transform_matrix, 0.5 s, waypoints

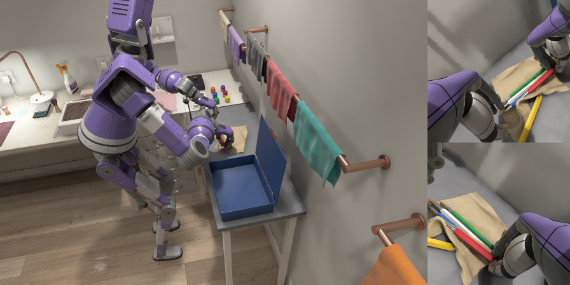R 409 -6 759, 0 0 -100, 98 18 0, 8, tips 15 34 125, 22 57 126, 4 56 125, -13 52 122. L 358 150 810, 0 0 -100, -99 10 0, 26, tips 15 -26 124, 21 -67 125, 4 -67 125, -13 -68 122. Base. Camera 232 -1137 1757, 8 75 -65, 99 -16 -6
right matrix: -0.178 0.984 -0.004 0.409 0.984 0.178 0.001 -0.006 0.001 -0.004 -1.000 0.759; gripper: 0.008; thumb: 0.015 0.034 0.125; index: 0.022 0.057 0.126; middle: 0.004 0.056 0.125; ring: -0.013 0.052 0.122
left matrix: -0.101 -0.995 0.001 0.358 -0.995 0.101 -0.002 0.150 0.002 -0.001 -1.000 0.810; gripper: 0.026; thumb: 0.015 -0.026 0.124; index: 0.021 -0.067 0.125; middle: 0.004 -0.067 0.125; ring: -0.013 -0.068 0.122
base: 0.000 0.000 0.000

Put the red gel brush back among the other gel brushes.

right matrix: -0.170 0.986 -0.004 0.409 0.986 0.170 0.001 -0.004 0.001 -0.003 -1.000 0.758; gripper: 0.000; thumb: 0.015 0.045 0.122; index: 0.021 0.052 0.124; middle: 0.005 0.052 0.124; ring: -0.013 0.051 0.122
left matrix: -0.101 -0.995 0.001 0.358 -0.995 0.101 -0.002 0.151 0.002 -0.001 -1.000 0.809
